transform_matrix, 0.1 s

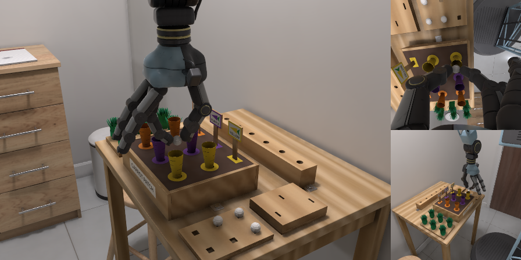R 382 130 168, 0 0 -100, -100 -4 0, 14, tips 0 -19 176, 30 111 167, 0 18 179, -30 110 168. Camera 217 -503 472, 28 87 -42, 95 -31 0
matrix: 0.039 -0.999 0.003 0.382 -0.999 -0.039 -0.005 0.130 0.005 -0.003 -1.000 0.168; gripper: 0.014; thumb: 0.000 -0.019 0.176; index: 0.030 0.111 0.167; middle: 0.000 0.018 0.179; ring: -0.030 0.110 0.168

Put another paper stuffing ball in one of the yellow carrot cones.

matrix: 0.040 -0.999 0.000 0.381 -0.999 -0.040 -0.002 0.134 0.002 0.001 -1.000 0.167; gripper: 0.001; thumb: 0.000 -0.014 0.175; index: 0.030 0.110 0.168; middle: 0.000 0.012 0.177
